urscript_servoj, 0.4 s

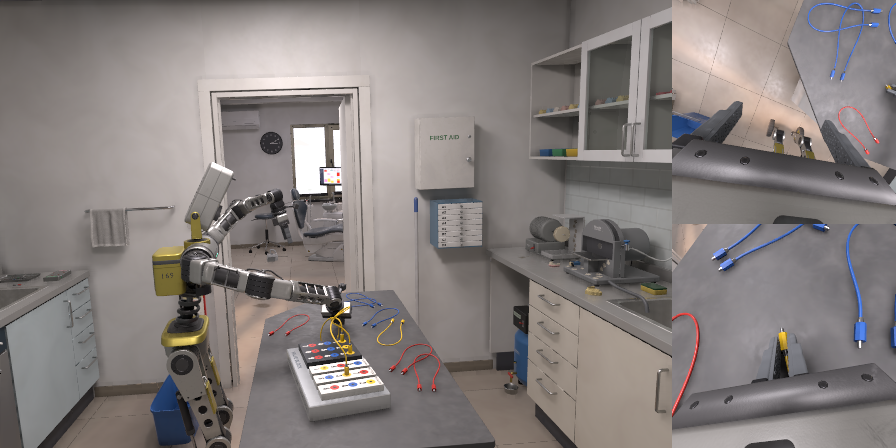R joints 83 43 -103 70 -45 44 112, 580 -168 16, 24 67 -70, 94 -34 0, 11. L joints 132 55 -102 108 109 -96 57, 418 240 287, 24 0 -97, 8 -100 2, 110. Torso joints 473. Base. Camera 270 -1954 679, 17 97 -15, 98 -17 -4
servoj([1.4516, 0.7590, -1.8041, 1.2254, -0.7795, 0.7703, 1.9597]) # right
rq_move(229) # right
servoj([2.3016, 0.9576, -1.7761, 1.8796, 1.8948, -1.6746, 0.9952]) # left
rq_move(0) # left
set_torso([0.473])
set_base([0.000, 0.000, 0.0000])

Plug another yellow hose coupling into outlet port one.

servoj([1.4633, 0.7645, -1.8066, 1.2348, -0.7821, 0.7745, 1.9698]) # right
rq_move(254) # right
